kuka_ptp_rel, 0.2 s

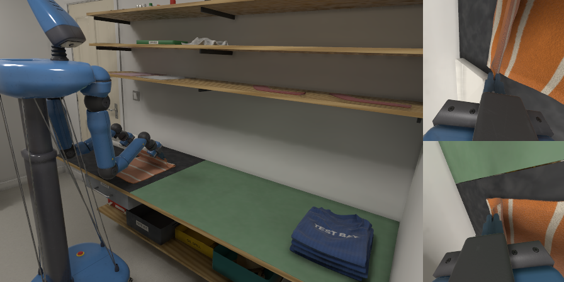R joints -13 -1 115 -9 -74 102, 558 -142 99, 67 -1 -75, -75 0 -67, 3. L joints -12 0 115 -8 -74 -79, 560 146 99, 66 0 -75, -75 0 -66, 3. Torso joints 667. Base. Camera -627 -1416 758, 77 57 -30, 60 -80 4

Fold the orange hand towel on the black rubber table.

R: PTP_REL {A1 -0.59, A2 -2.51, A3 0.57, A4 -0.50, A5 1.83, A6 0.90}
R: GRIP(0.0)
L: PTP_REL {A1 -0.51, A2 -2.71, A3 0.66, A4 -0.52, A5 2.24, A6 0.77}
L: GRIP(1.8)
